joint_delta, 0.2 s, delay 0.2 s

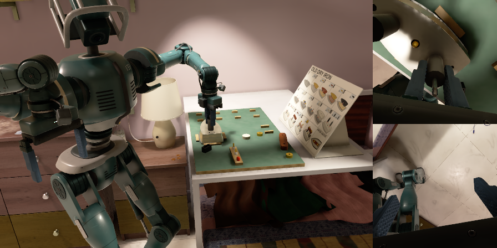R joints 10 107 11 123 -65 97 -145, 307 -370 275, 0 0 -100, 0 -100 0, 110. L joints 77 98 -86 138 -95 82 106, 266 364 98, 0 0 -100, 92 -40 0, 24. Torso joints 386. Base. Camera 901 -714 603, -53 76 -38, 83 56 -6

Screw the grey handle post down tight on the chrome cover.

R499501501499502501499500 L483499517501501501007491 B500500500
